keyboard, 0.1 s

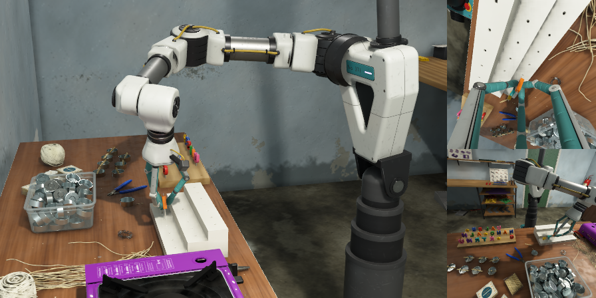R -152 575 1320, -6 94 34, -97 3 -24, 4, tips 0 -15 199, 4 3 199, -4 2 199. Base. Camera 647, 0 31 95, 100 0 0

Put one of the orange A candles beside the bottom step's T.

> f2 w1 j1
